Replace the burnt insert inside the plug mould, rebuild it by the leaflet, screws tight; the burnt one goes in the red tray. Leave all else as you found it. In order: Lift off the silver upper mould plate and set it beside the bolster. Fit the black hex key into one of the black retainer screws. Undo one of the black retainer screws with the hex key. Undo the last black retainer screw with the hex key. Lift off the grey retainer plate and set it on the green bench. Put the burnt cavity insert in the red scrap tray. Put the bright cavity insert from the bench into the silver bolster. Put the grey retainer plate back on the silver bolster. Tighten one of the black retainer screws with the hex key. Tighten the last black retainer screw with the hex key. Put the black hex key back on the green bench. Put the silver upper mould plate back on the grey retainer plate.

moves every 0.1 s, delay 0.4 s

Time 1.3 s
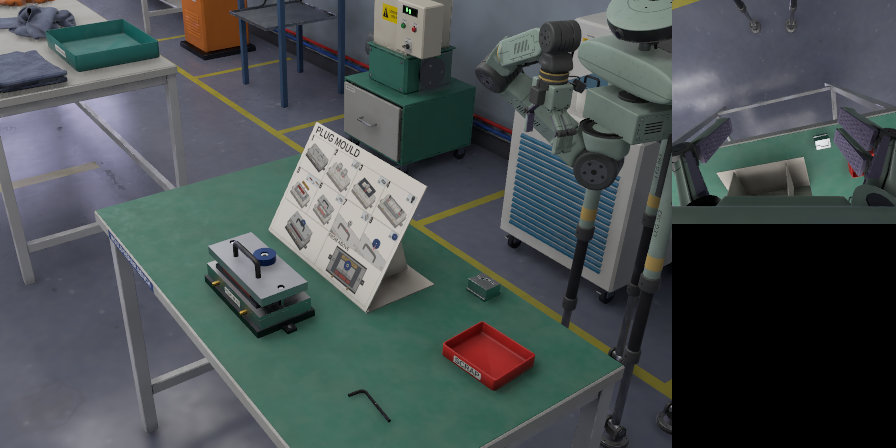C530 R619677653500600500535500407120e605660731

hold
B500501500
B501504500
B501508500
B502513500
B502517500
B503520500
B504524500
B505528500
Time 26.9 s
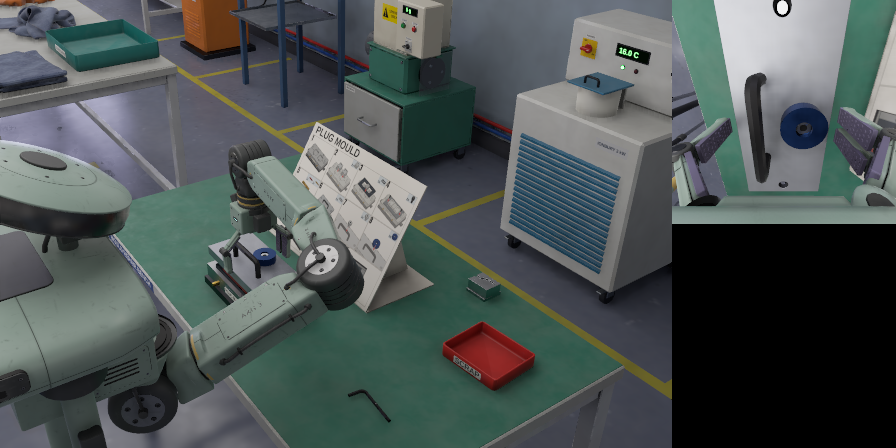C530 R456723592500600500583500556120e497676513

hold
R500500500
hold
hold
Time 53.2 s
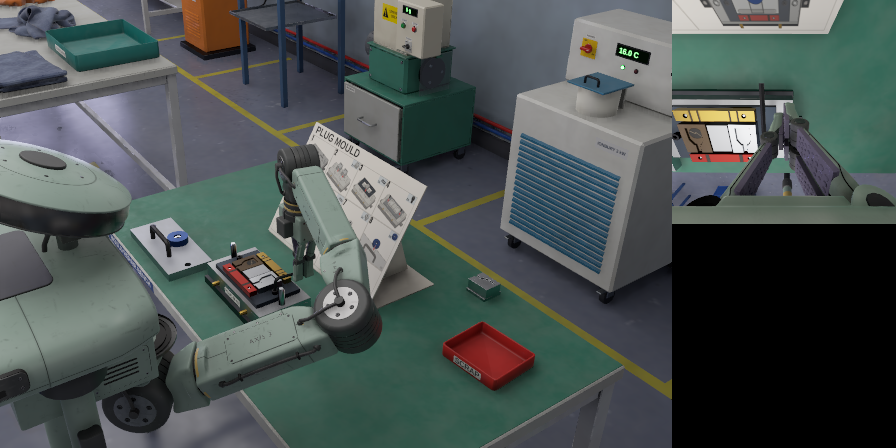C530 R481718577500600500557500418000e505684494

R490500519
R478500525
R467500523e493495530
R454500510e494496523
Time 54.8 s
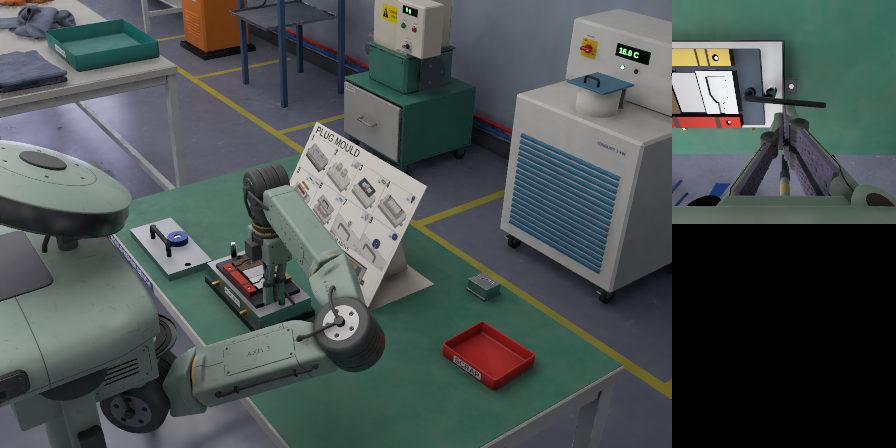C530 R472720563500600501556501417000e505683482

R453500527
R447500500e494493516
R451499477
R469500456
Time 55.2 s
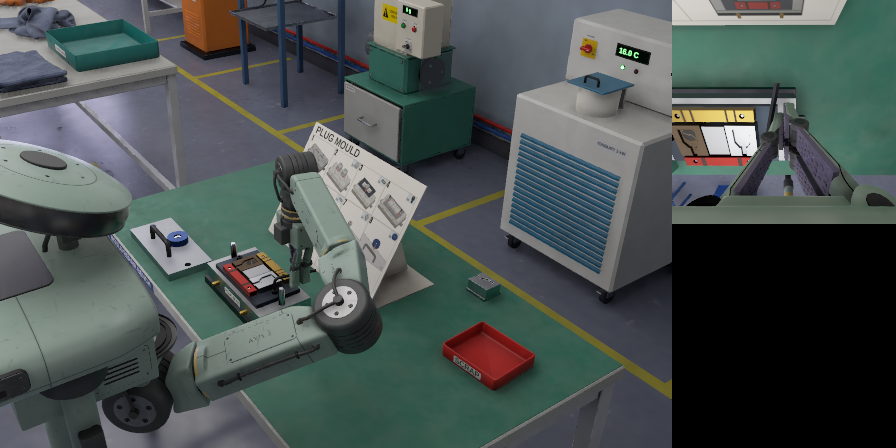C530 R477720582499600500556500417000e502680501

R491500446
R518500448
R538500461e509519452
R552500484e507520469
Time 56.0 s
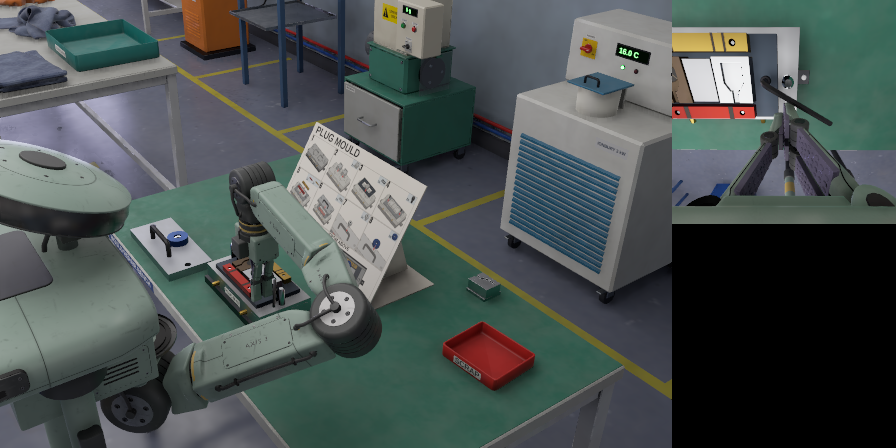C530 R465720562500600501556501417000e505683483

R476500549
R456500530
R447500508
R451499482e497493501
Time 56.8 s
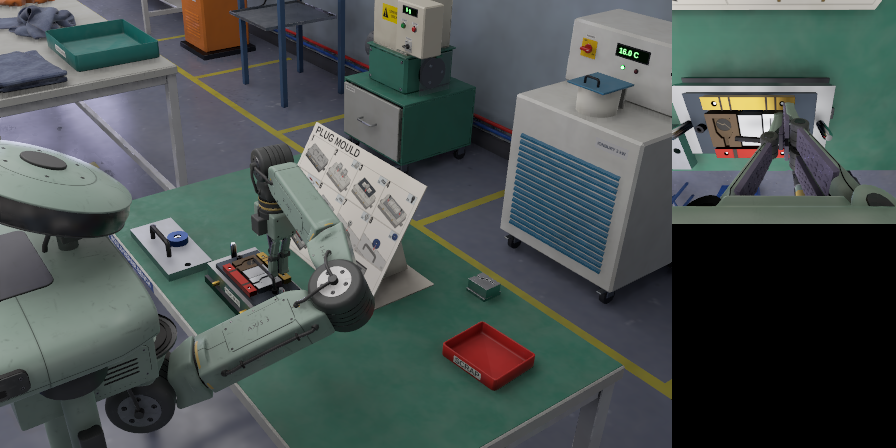C530 R462720585500600500556500417000e501679506

R549500477e503509459
R553500504e499499481
R549500526e498494507
R528500545e499496535
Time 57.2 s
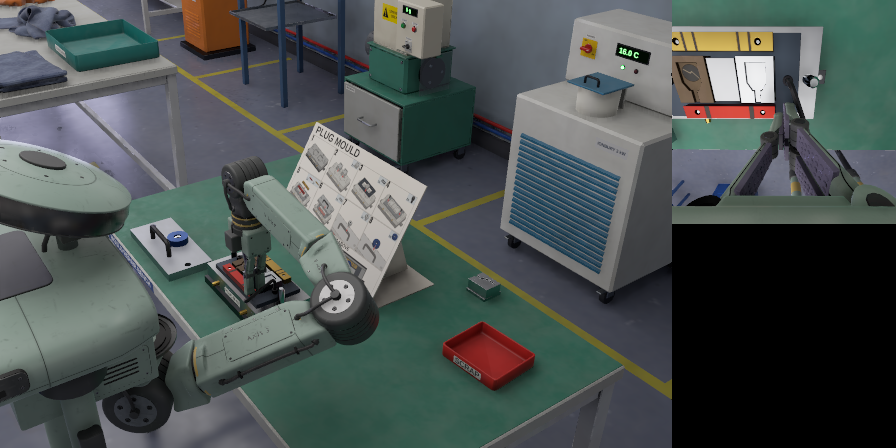C530 R459720565501600501556501417000e504682487

R507500554
R480500551
R460500537
R447500513
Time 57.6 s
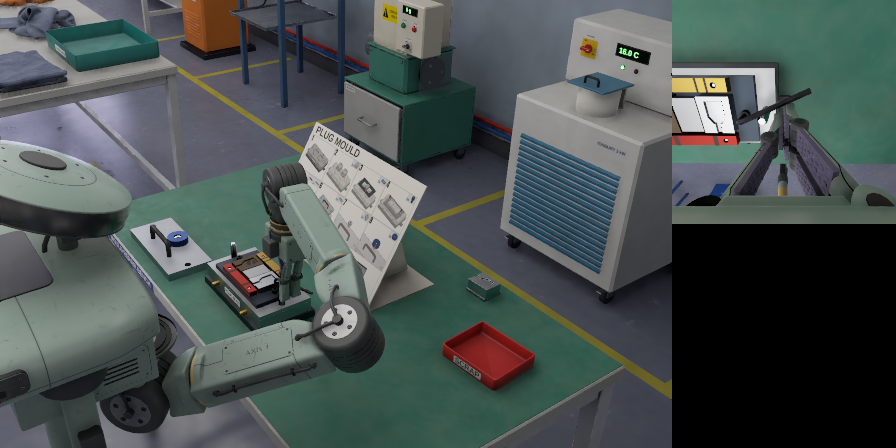C530 R479720569499600500556501417000e504682487

R446500489
R459499464
R478499450e506501465
R506500446
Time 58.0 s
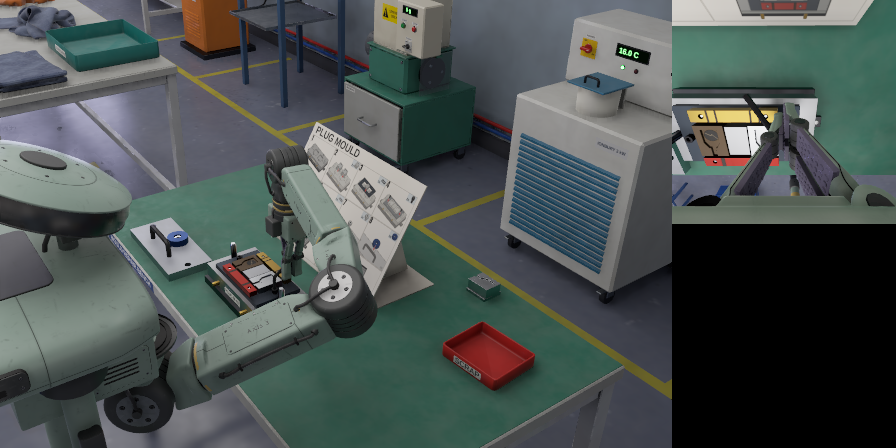C530 R469720586500600500556500417000e501678505

R529500453
R547500473
R555500495
R550501522
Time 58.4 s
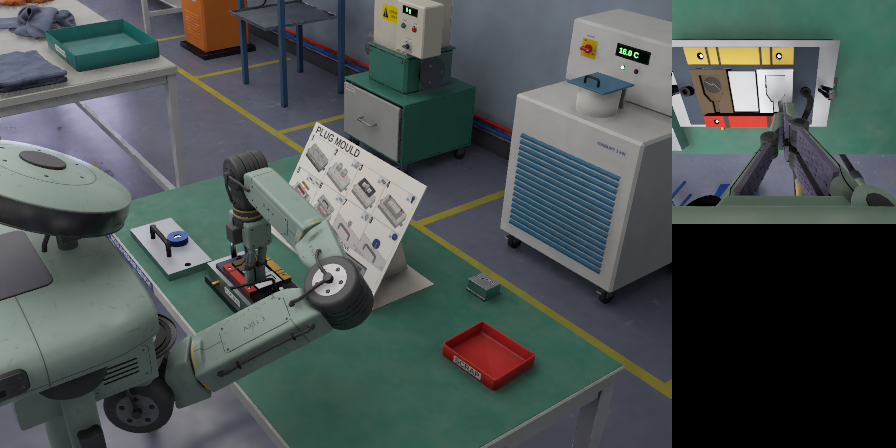C530 R456720571501600501556500417000e502678493

R536501540e502504532
R513500549
R495500548
R478500538
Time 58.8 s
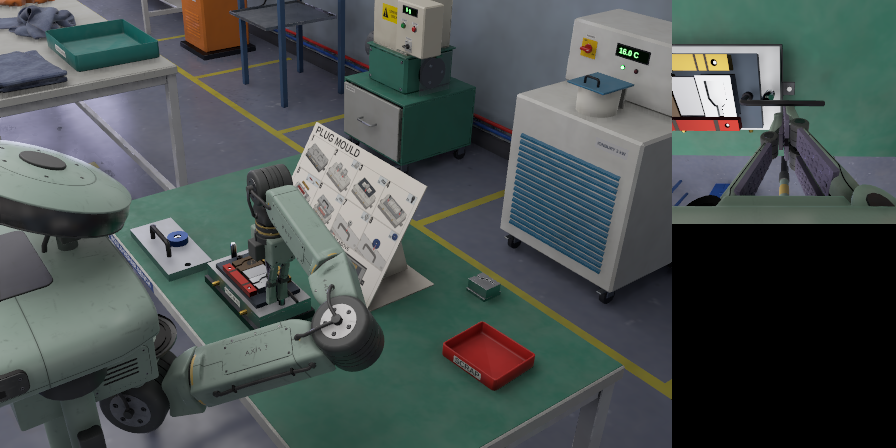C530 R474720564500600501556501417000e505683483

R470500526
R466499514
R468500504
R473500496
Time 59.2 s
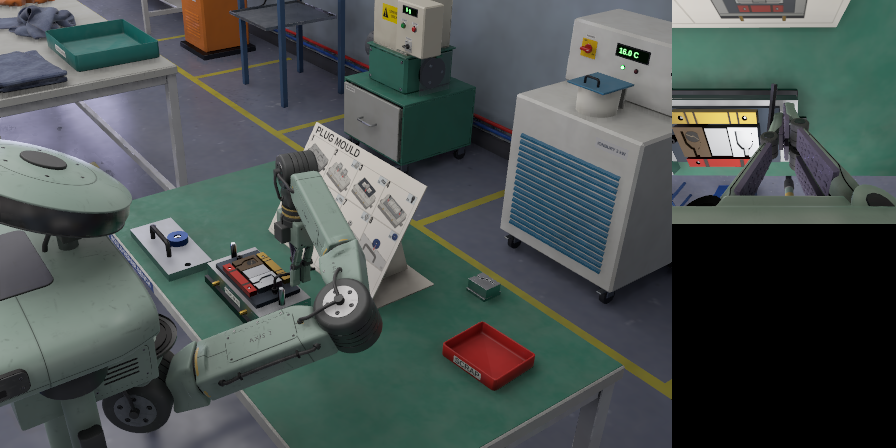C530 R477720582499600500556500417000e503682501

R478500492
R483499491
R488500491
R491500492e501502498
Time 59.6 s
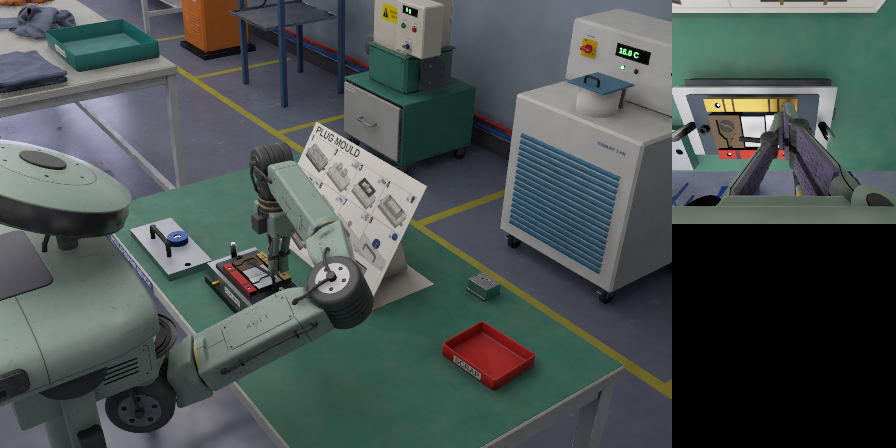C530 R464720587500600500556500417000e501679507

R495500494
R497500496
hold
hold
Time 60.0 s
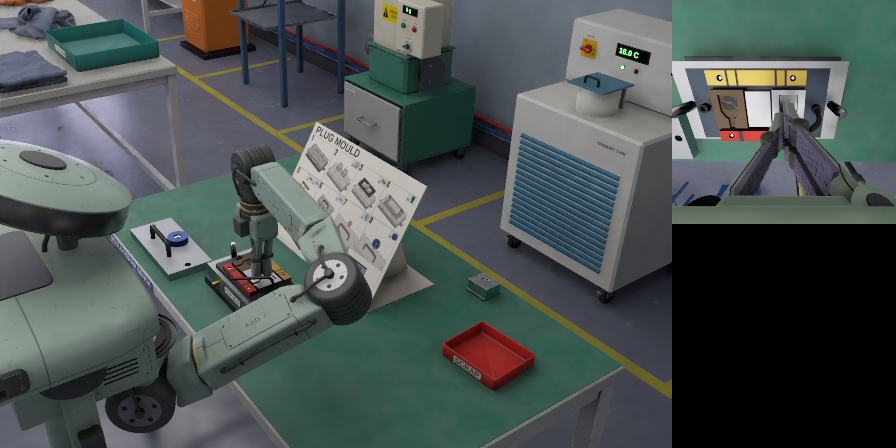C530 R458720583500600500556500417000e500678505

hold
hold
R500491500
R500482500500501500524
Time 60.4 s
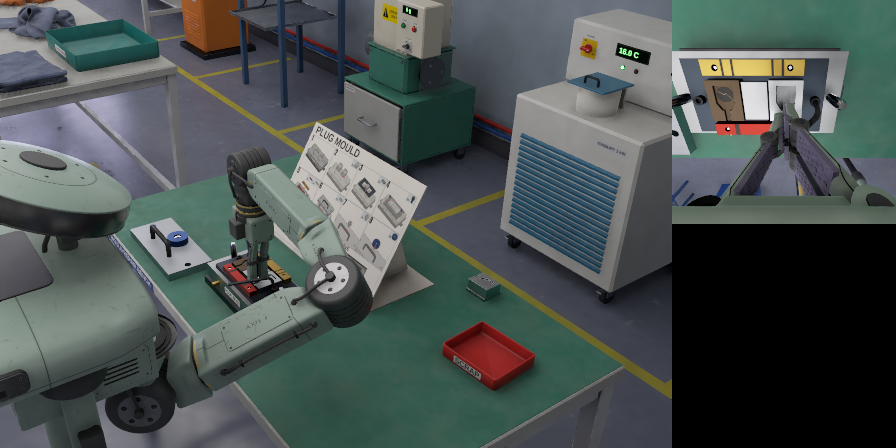C530 R457720582500600500556500417000e501678505

R500482498500504498500
R500490496500508497500
R501496495501513496500
R501499494502516495500
R501501493503518495500e499496495
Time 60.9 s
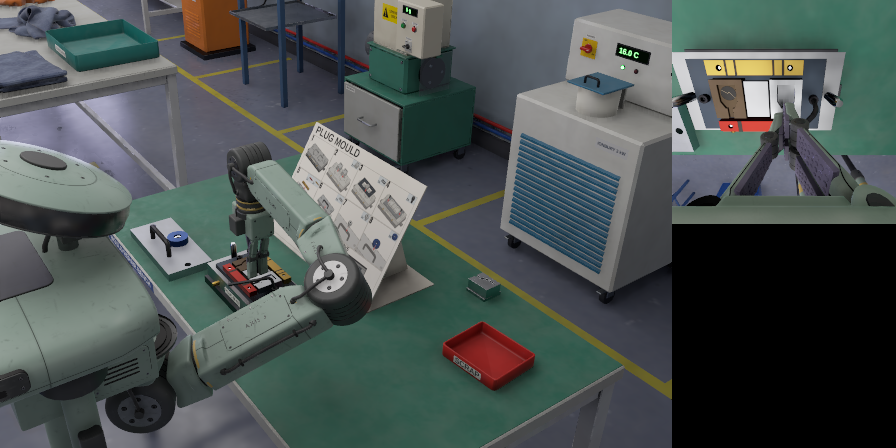C530 R457715582500600500555500417000e499676505

R501501493503518495500e502503499
R501501493503518495500e501501498
R501501494503518494500e497492495
R500502494503517495500e498496497
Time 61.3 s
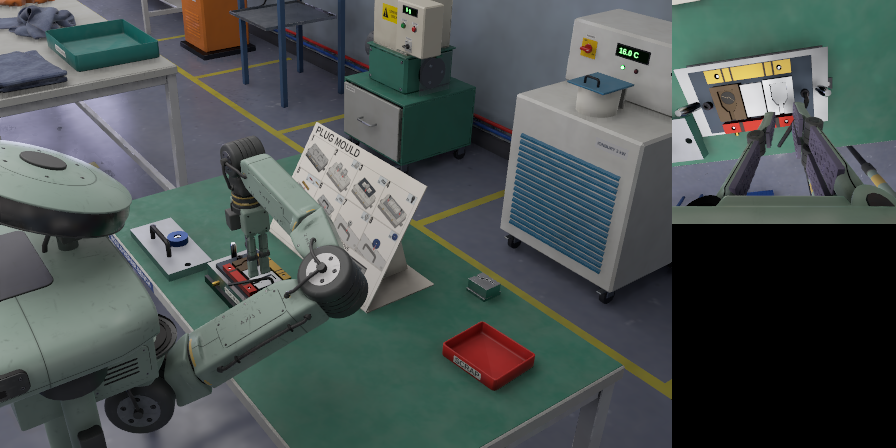C530 R457714579507600501539499408024e498671502

R500504495503516495500e501503501
R501509497502510497500e504508501
R500512498501504499500
R500510498
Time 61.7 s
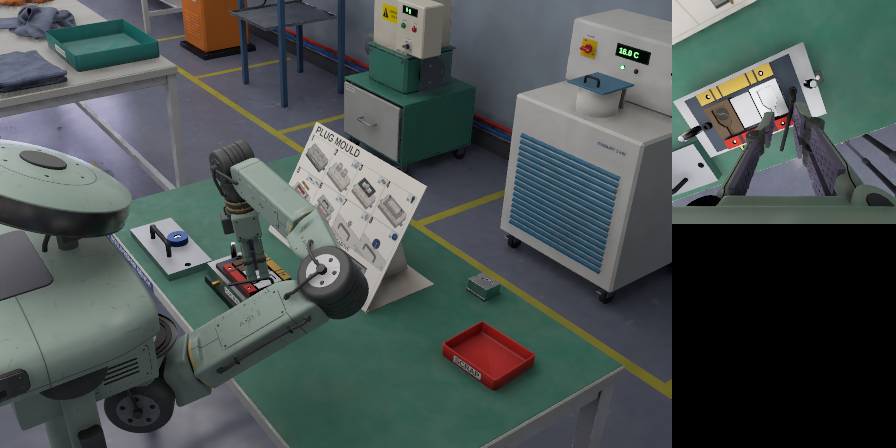C530 R457714577515599503514501401024e498670501

hold
hold
R500500500500500500476
hold
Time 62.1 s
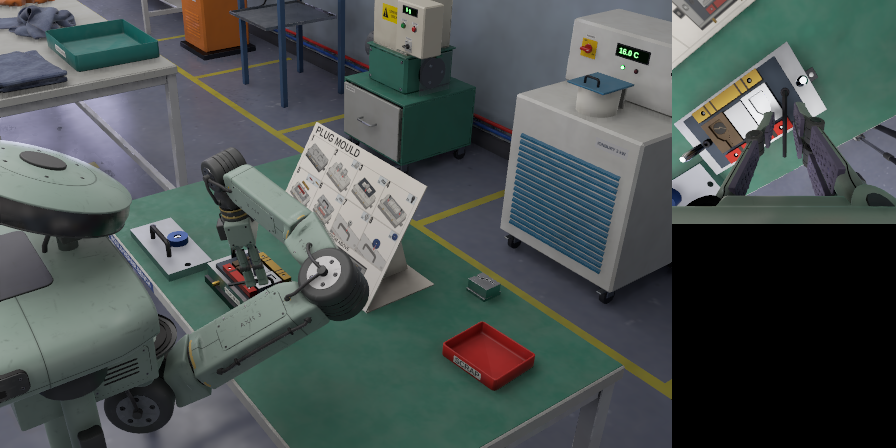C530 R458718575519598504502504400024e499673501

hold
hold
hold
R500500500
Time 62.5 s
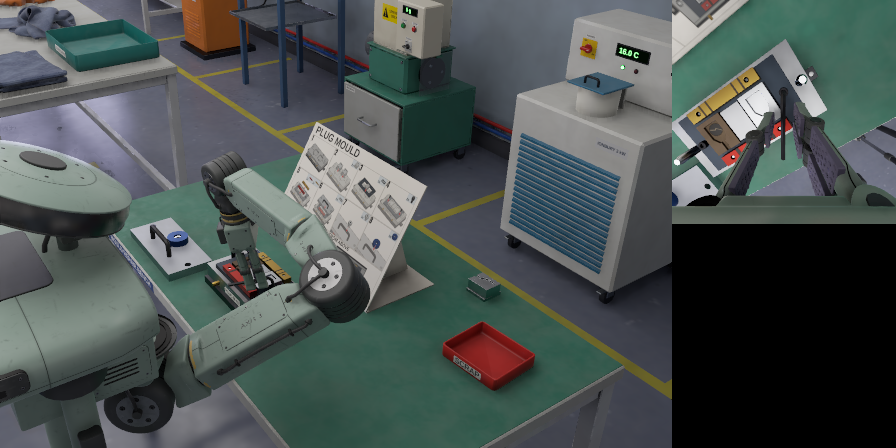C530 R458719575519598504502504400023e499673501

hold
hold
hold
hold
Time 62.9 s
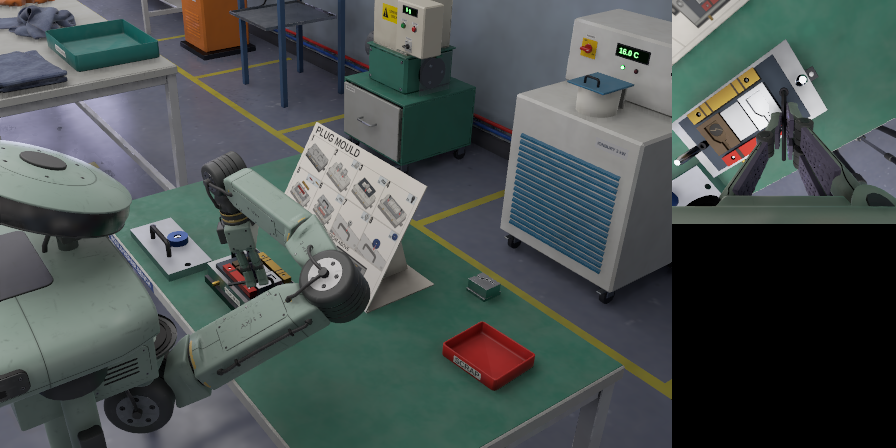C530 R458719575519598504502504400005e499673501

R502498501499500505500
R504496501498500510500
R505496501497500513500
R505494501497500513500
R503488501
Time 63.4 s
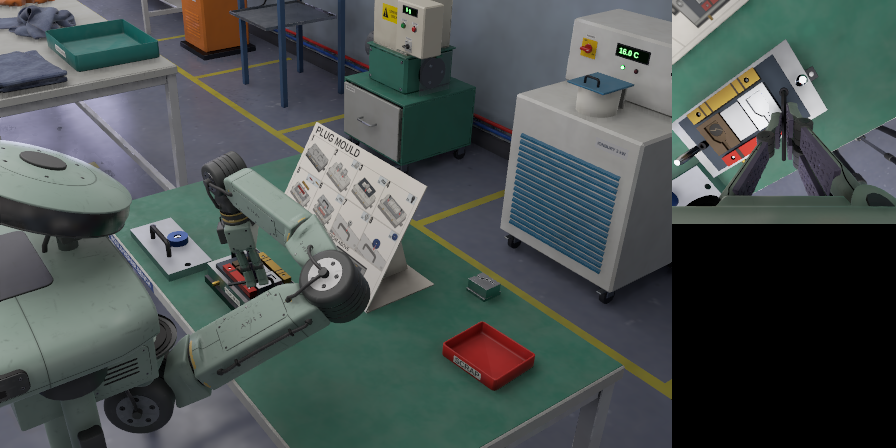C530 R458718575516599504502503400005e499674501

R500481501500499502500
R494480507500495500500
R488486515500491500500
R483493525500486500500e493500533
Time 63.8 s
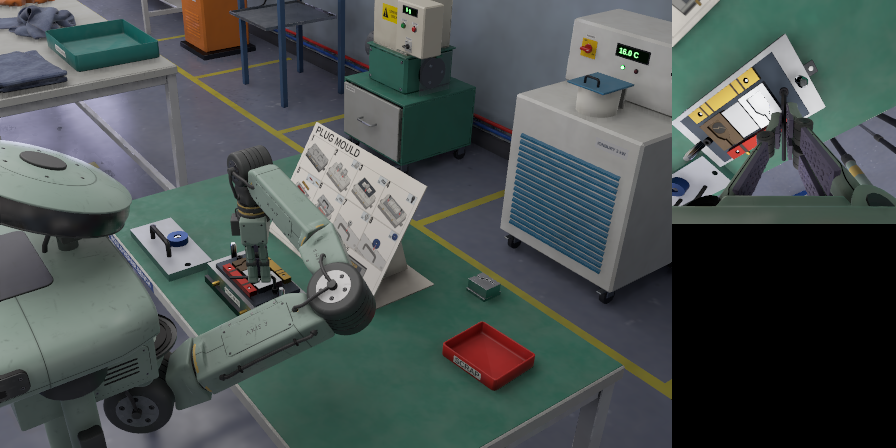C530 R460716576500600500502500400005e502678499

R478497530500482500500
R476500532500481500500
R477501532500481500500
R477500532501481500500
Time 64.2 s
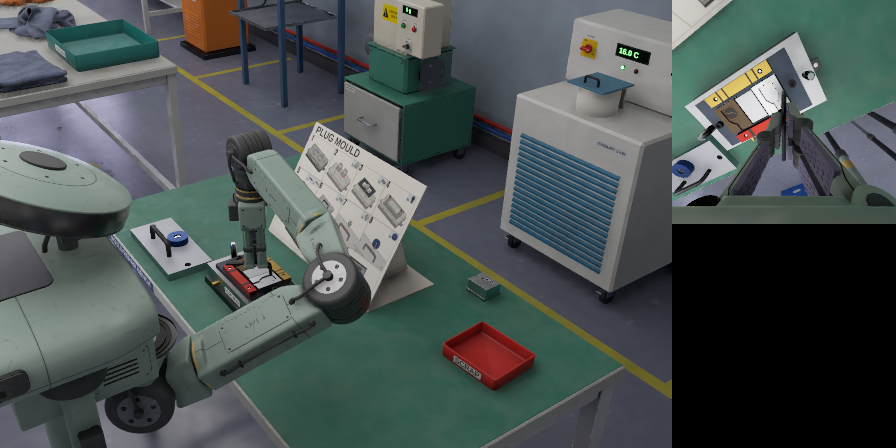C530 R455709581500600500513500401005e499676507

R477500532501481500500
R479502528501482500500
R482505524501485500500
R490511515501491501500
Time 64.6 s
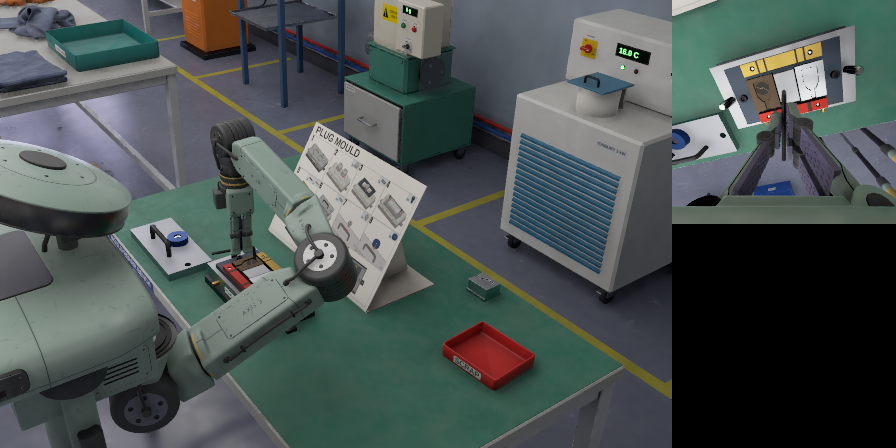C530 R446709594500600499540499408005e493676523

R496514506e501511507
R500511501
R500506500
hold
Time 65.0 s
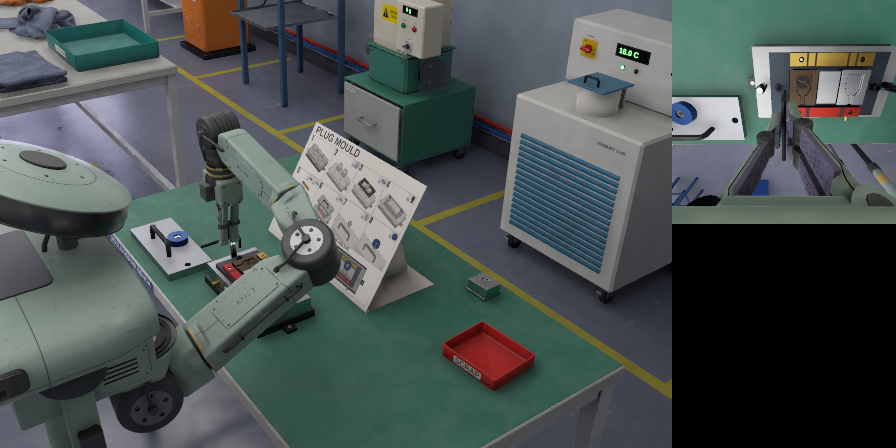C530 R438711604500600499558500418005e488678534

hold
hold
hold
hold
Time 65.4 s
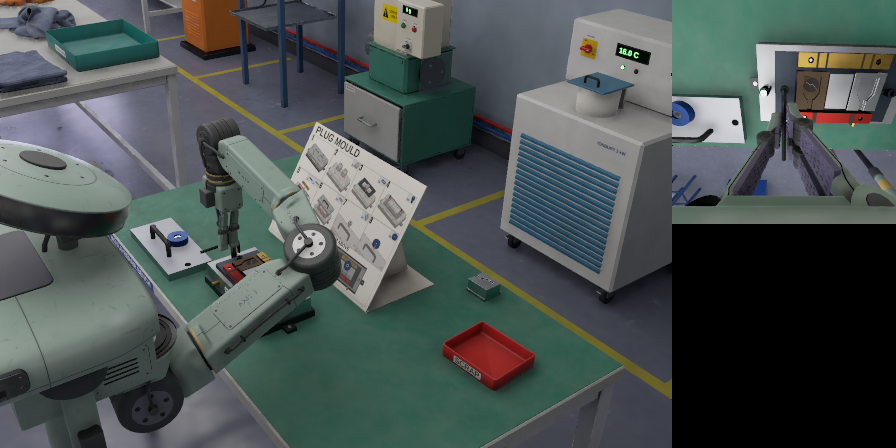C530 R438715604499600500558500419005e489681534

R500503500498501503500
R501506500496502505500
R501507500496502505500
R500505500
R500502500
R501502500
R502502501
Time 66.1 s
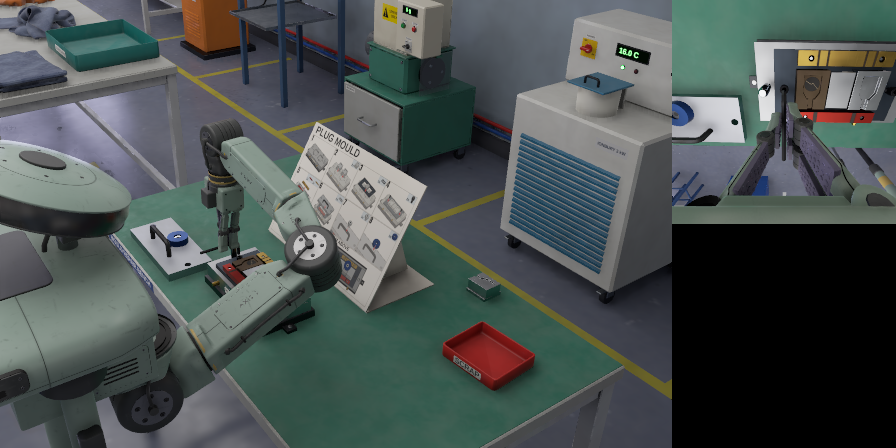C530 R439716604495600496557500418005e490683535

hold
R502502502
R502502501
R501503500501500498500
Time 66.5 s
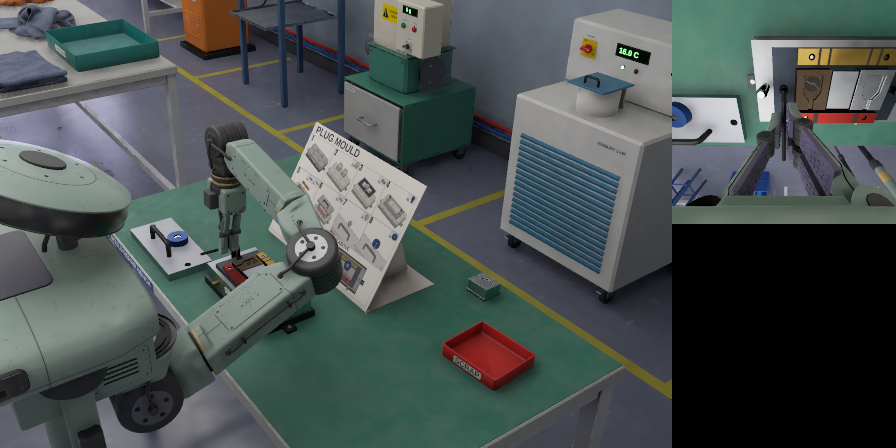C530 R439717604493600496556500417005e490683535

R499503499503500496500
R499503499503500495500
R499503499502500496500
R499502499
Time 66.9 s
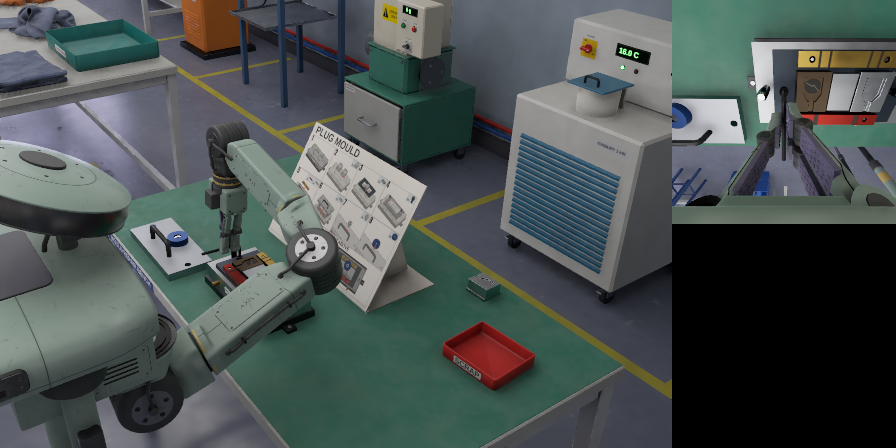C530 R439717605493600495557500418005e490683535

hold
R500501500500500500500
hold
R500501500500500500512
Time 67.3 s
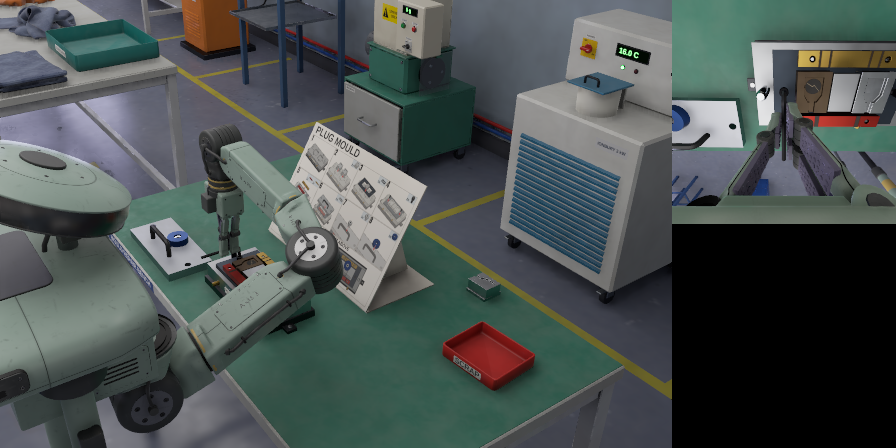C530 R438718604499600499557500418005e490682534

hold
hold
hold
R500498500
R500490500
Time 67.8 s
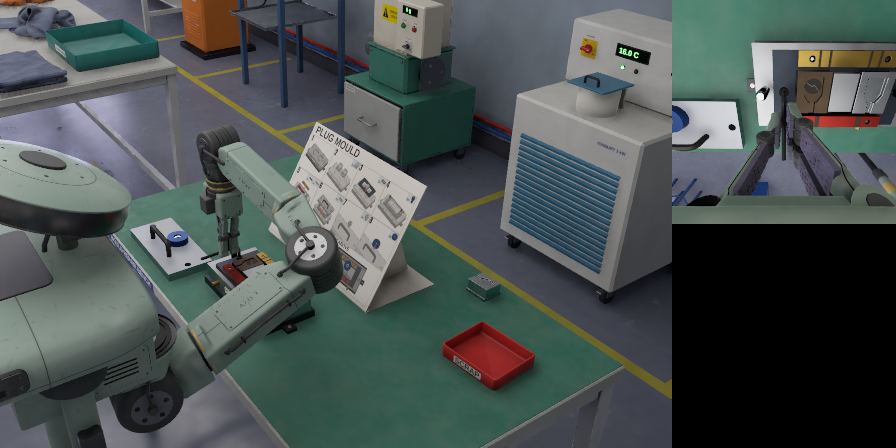C530 R438719604500600500557500418011e490682534

R498481500500500500482
R490481502
R481487505
R479500506
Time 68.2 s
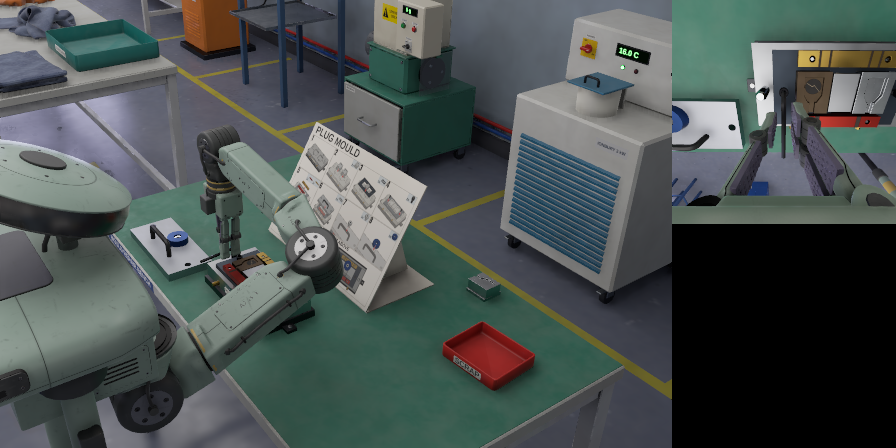C530 R438717604499600500557500418018e489681534

R483512505
R491521503
R496522501
R500514500
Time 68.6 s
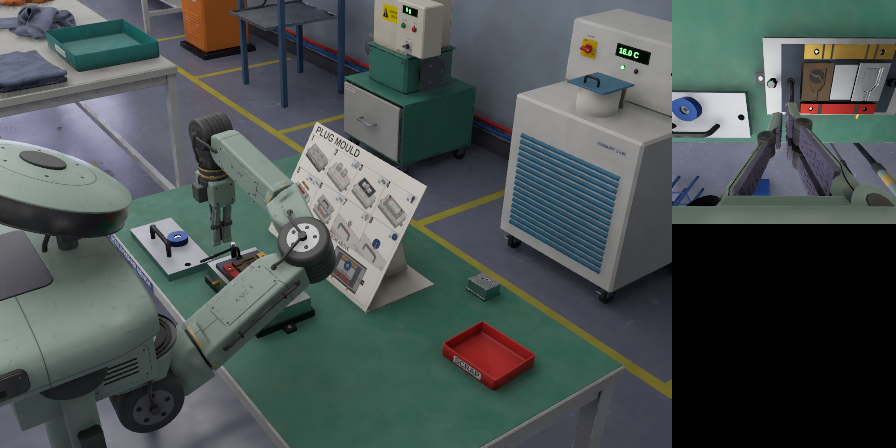C530 R432712606499600500557500418000e485678537

hold
hold
hold
R505500491
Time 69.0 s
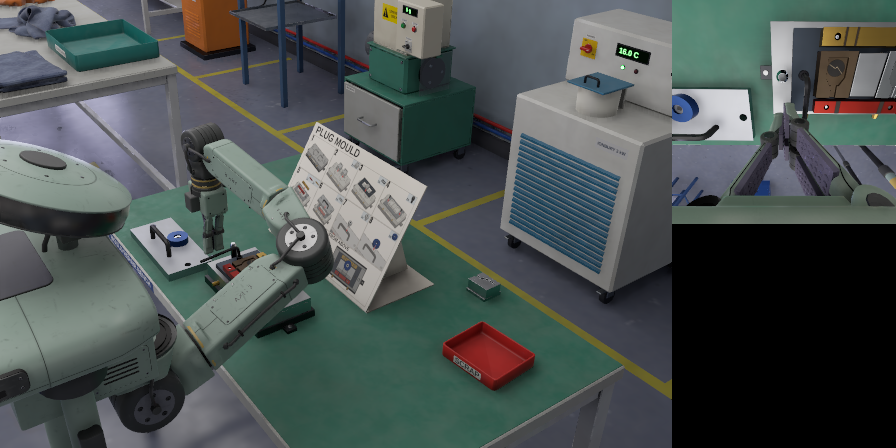C530 R430720606499600499557500418000e486681539

R511500481e513503484
R523500475e520505474
R534500477e521507471
R546500492e518508475
R552500509e511508486
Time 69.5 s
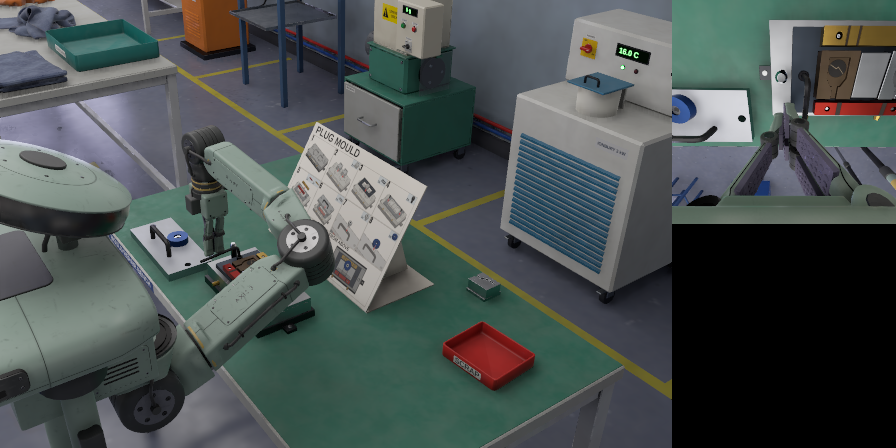C530 R431720604500600500557500418000e488681536

R544500531e498505508
R526500546e485502528
R499500553
R476500550
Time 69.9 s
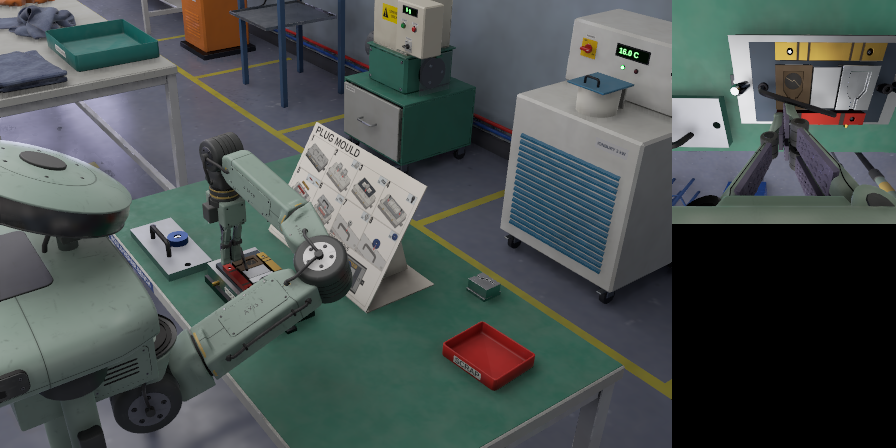C530 R446720598499600500557501418000e496684526

R456500532
R446500511
R447500484
R459499463
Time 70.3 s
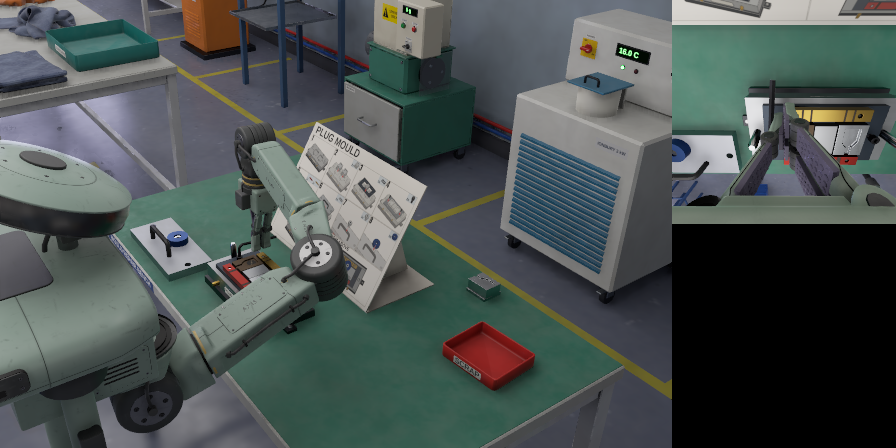C530 R453720616498600499557500418000e487685540

R484499450e522500474
R507499446
R532500457
R548500474
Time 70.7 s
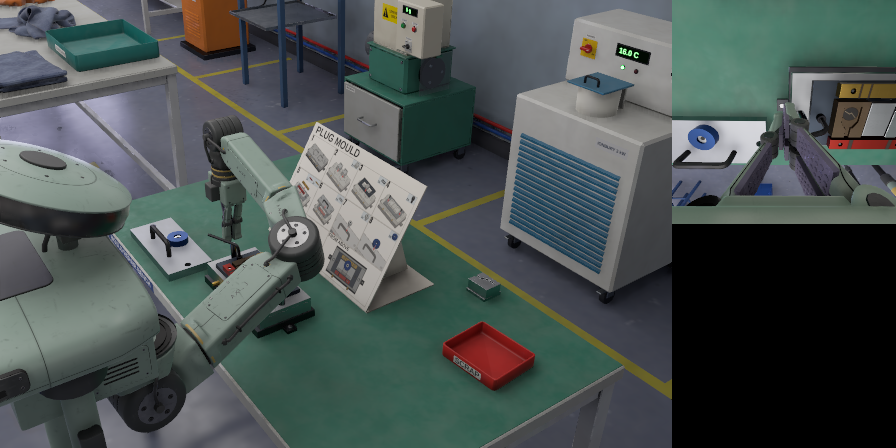C530 R434720617500600499557500418000e482682543

R553500502
R549500525
R531500544
R508500553
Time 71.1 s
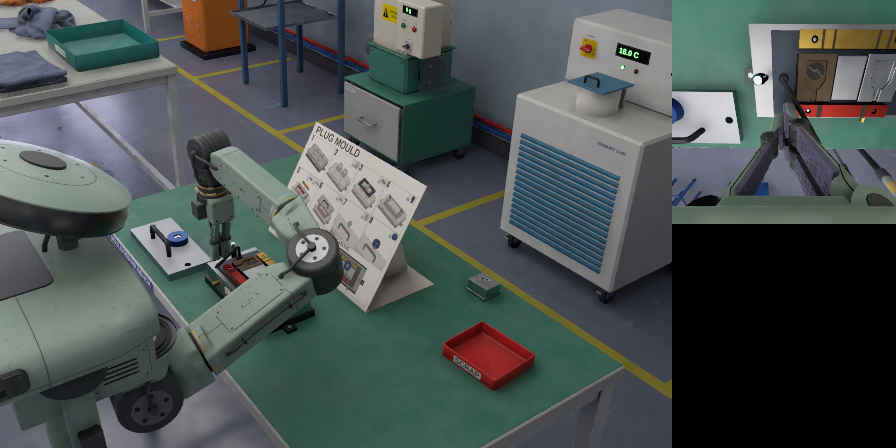C530 R439720599500600501557501418000e494684528

R480500551e469500545
R460500539
R448500515
R446499491
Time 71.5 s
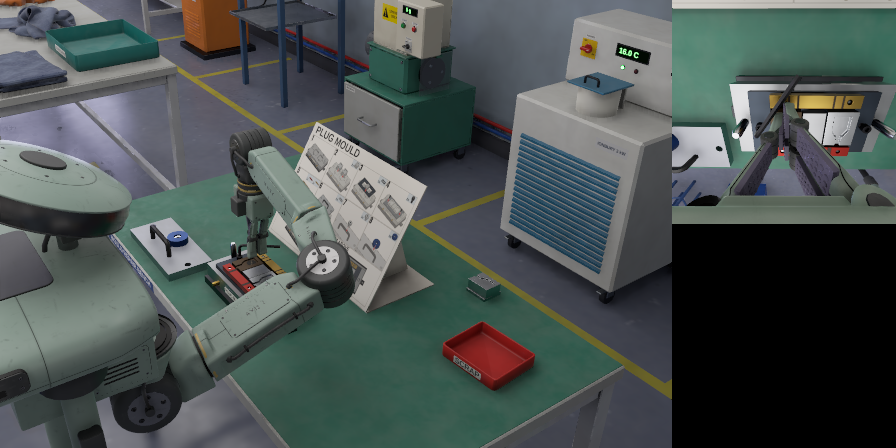C530 R455720610498600499557500418000e491685534

R458499467
R476500452
R504500447e529502465
R527500452e532506459
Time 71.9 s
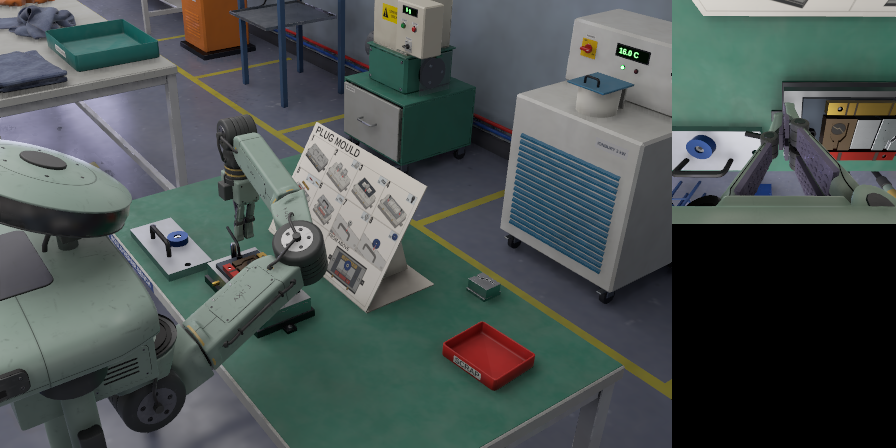C530 R439720621499600499557499418000e481684546

R546500471e528506460
R554500493e517496467
R550500520e503493490
R537500540
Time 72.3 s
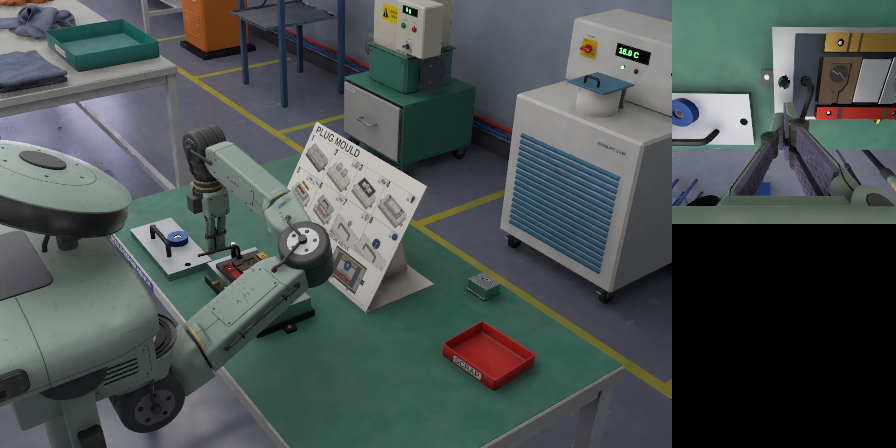C530 R434720603500600501557500418000e491684533

R511500552
R487500552
R463500541
R449500522
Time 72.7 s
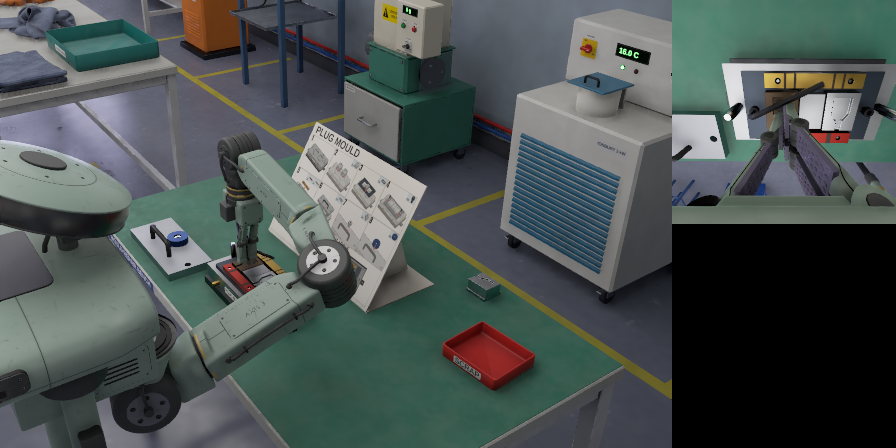C530 R453720603499600500557500418000e494683528

R446500495
R452499473
R473500454e516497480
R496499446e526500467
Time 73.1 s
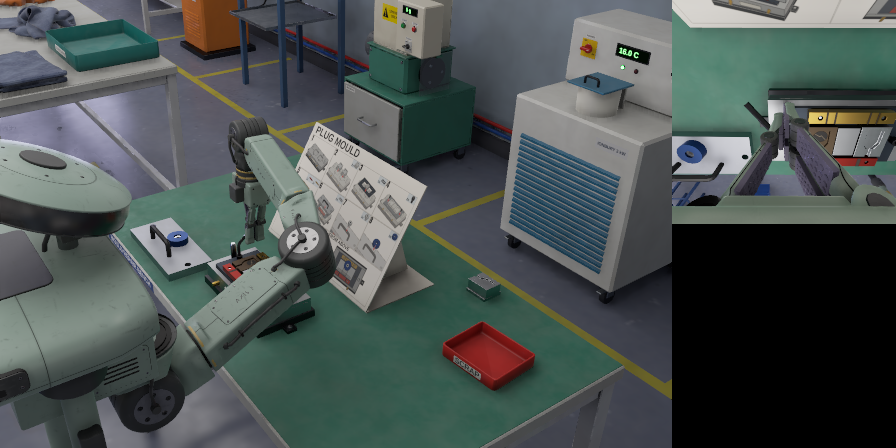C530 R447720621499600499557499418000e482682544

R523500451e531504459
R542500465e529507459
R552500490e521509471
R553500513e509508490
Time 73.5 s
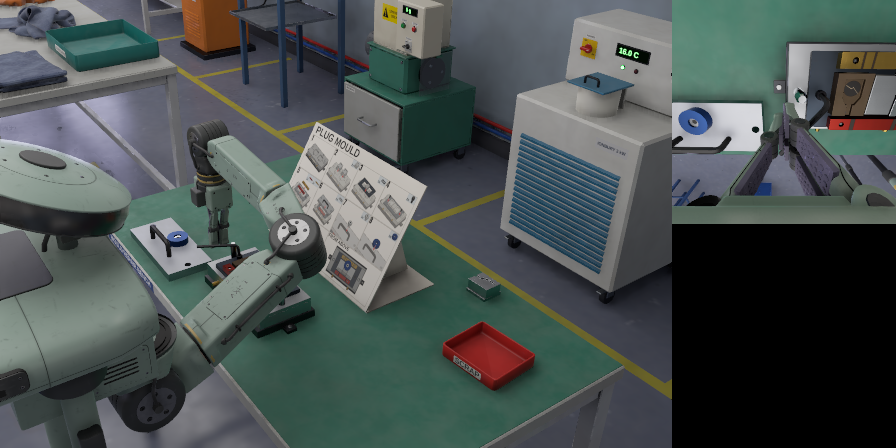C530 R431720609500600500557500418000e487680537

R539500536e495505513
R520501550e482502533
R492501554e471499544
R470500546e467498544
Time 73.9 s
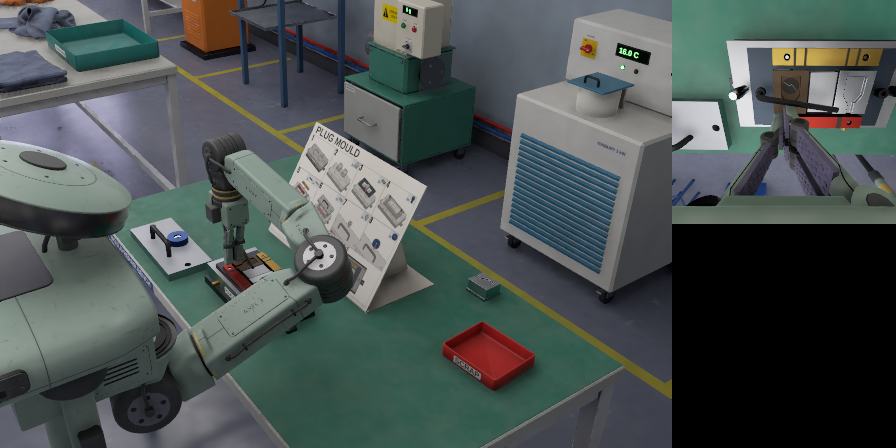C530 R448720599499600500557501418000e495683525

R452499526
R444499504
R451500481
R466500466
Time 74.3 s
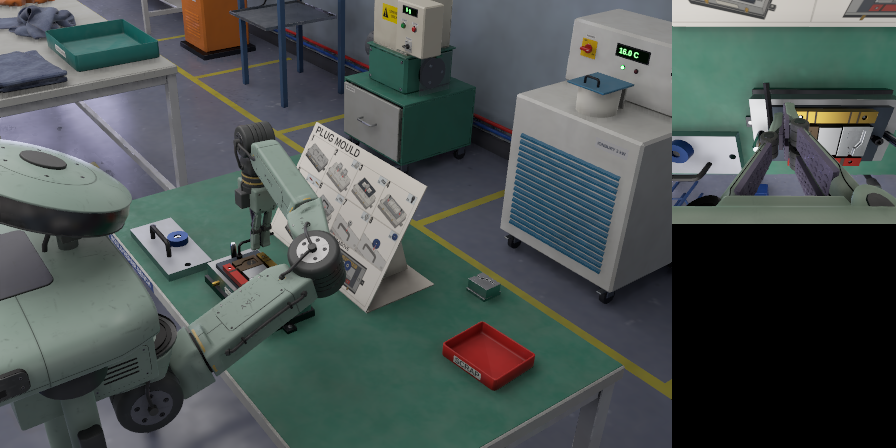C530 R452720618499600499557500418000e485684541

R484500459
R498500459
R510500466e520503475
R517500471e519505476
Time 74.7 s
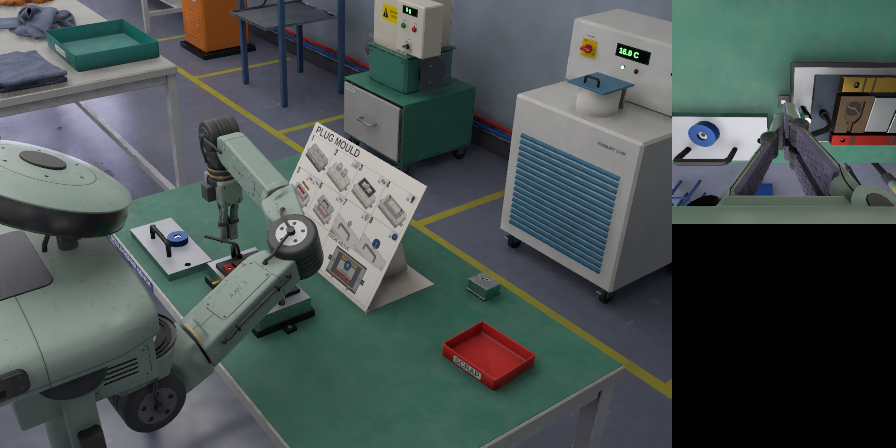C530 R433720617500600499557500418000e482681543

R520500480
R521500486
R518500492
R516500496
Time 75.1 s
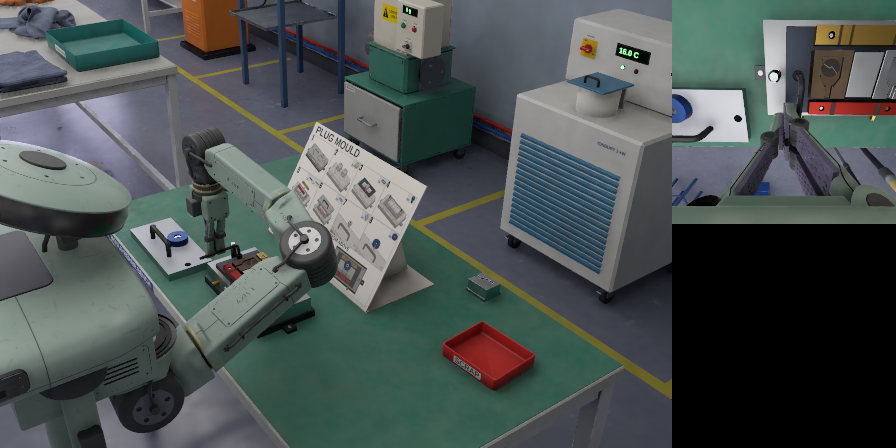C530 R433720602500600500557500418000e490682533

R512500499
R508500500
R504500500
hold
